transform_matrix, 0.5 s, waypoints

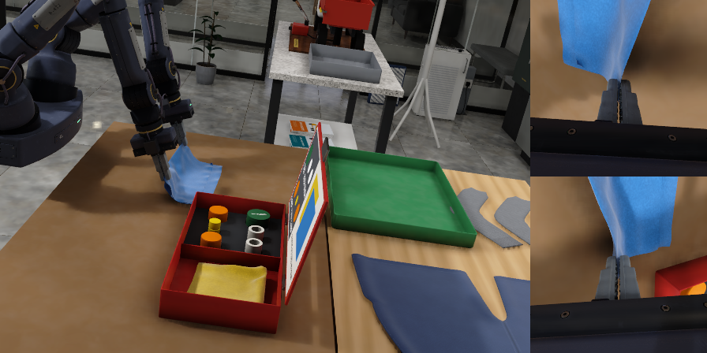R 475 -134 887, 36 0 -93, 93 0 36, 3. L 475 125 888, 37 0 -93, -93 1 -36, 2. Base. Camera 733 -1647 1573, 0 92 -39, 99 6 13
right matrix: 0.002 0.934 0.358 0.475 1.000 -0.003 0.002 -0.134 0.003 0.358 -0.934 0.887; gripper: 0.003
left matrix: -0.010 -0.931 0.365 0.475 -1.000 0.012 0.003 0.125 -0.007 -0.365 -0.931 0.888; gripper: 0.002
base: 0.000 0.000 0.000

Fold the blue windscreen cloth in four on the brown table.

right matrix: 0.011 0.882 0.471 0.421 1.000 -0.009 -0.006 -0.133 -0.001 0.472 -0.882 0.845; gripper: 0.004
left matrix: -0.003 -0.881 0.473 0.422 -1.000 0.005 0.003 0.127 -0.005 -0.473 -0.881 0.845; gripper: 0.000
